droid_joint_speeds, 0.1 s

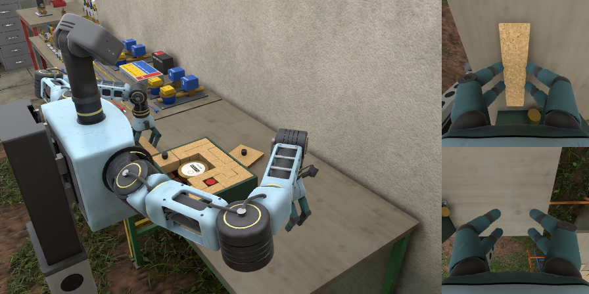R joints 120 78 -115 119 -83 91 -50, 402 -328 958, 0 0 -100, -1 -100 0, 44, tips 19 -31 131, 19 30 131, -19 30 131, -19 -31 131. L joints 94 101 -110 127 -101 77 26, 324 401 839, 1 0 -100, 100 -2 1, 30, tips 19 22 130, 19 -24 131, -19 -24 130, -19 23 130. Torso joints 655. Base. Camera -143 -898 1660, 45 72 -53, 84 -55 -3

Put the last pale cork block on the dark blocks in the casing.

[0.00, 0.00, 0.00, 0.00, 0.00, 0.00, 0.00, 0.60, 0.000, 0.000, 0.000, 0.000, 0.000, 0.000, 0.000, 0.000, 0.000, 0.000, 0.000, 0.000, 0.11, 0.08, 0.20, 0.10, 0.15, 0.28, -0.02, 0.86, 0.000, 0.000, 0.000, 0.000, 0.000, 0.000, 0.000, 0.000, 0.000, 0.000, 0.000, 0.000, 0.000, 0.000, 0.000, 0.00]
